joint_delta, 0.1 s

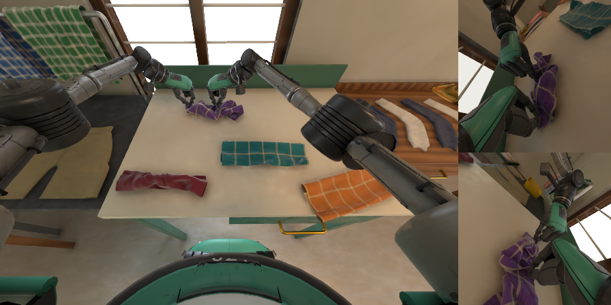R joints 78 1 -59 32 91 -58 -67, 667 55 890, 17 12 -98, 17 97 15, 0, tips 15 40 125, 16 53 126, 7 45 63, -10 43 56, -22 42 51. L joints 88 23 -92 31 131 -62 -84, 681 173 877, 14 -4 -99, -22 97 -7, 0, tips 14 -40 123, 17 -52 124, 7 -45 65, -10 -41 58, -22 -41 52. Torso joints 251. Base. Head 0 48. Camera 128 0 1292, 58 0 -82, 0 -100 0

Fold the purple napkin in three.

R500499500498500500499500t501516494i502485494m500500500r500500500l500500500 L517543492571485524561505t501507502i498492502m500501508r500501504l501501505 B500500500
